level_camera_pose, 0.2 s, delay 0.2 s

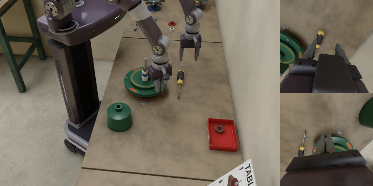R 79 840 959, 0 100 0, -92 0 -40, 8. L 235 825 1171, 0 100 2, 100 0 -2, 64. Base. Camera 944, -1 67 74, 100 1 0
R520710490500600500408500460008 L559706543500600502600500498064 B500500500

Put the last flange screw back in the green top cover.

R515709495500600500408500460000 L549712528500600501599500483064
